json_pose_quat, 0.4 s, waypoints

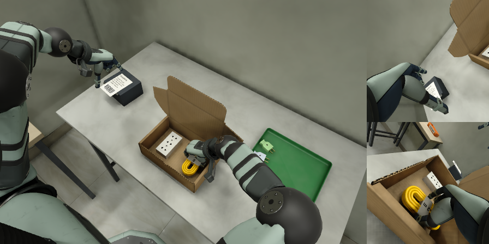R 478 -7 33, 1 0 -100, -3 100 0, 30, tips 13 10 104, 13 67 105, 5 38 53, -9 36 47. L 457 326 252, 0 0 -100, -100 0 0, 61, tips 13 11 103, 13 -89 104, 5 -37 62, -8 -34 55. Base. Camera 174 -203 769, 45 36 -81, 62 -78 -1
{"right": {"position": [0.478, -0.007, 0.033], "rotation": [0.006, -0.014, 1.000, -0.002], "gripper": 0.030, "thumb": [0.013, 0.010, 0.104], "index": [0.013, 0.067, 0.105], "middle": [0.005, 0.038, 0.053], "ring": [-0.009, 0.036, 0.047]}, "left": {"position": [0.457, 0.326, 0.252], "rotation": [0.001, 0.707, -0.707, -0.001], "gripper": 0.061, "thumb": [0.013, 0.011, 0.103], "index": [0.013, -0.089, 0.104], "middle": [0.005, -0.037, 0.062], "ring": [-0.008, -0.034, 0.055]}, "base": [0.000, 0.000, 0.000]}

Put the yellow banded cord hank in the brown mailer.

{"right": {"position": [0.478, -0.006, 0.016], "rotation": [0.007, -0.013, 1.000, -0.002], "gripper": 0.015, "thumb": [0.015, 0.029, 0.102], "index": [0.015, 0.048, 0.102], "middle": [0.005, 0.038, 0.052]}, "left": {"position": [0.457, 0.327, 0.252], "thumb": [0.013, 0.010, 0.103]}}
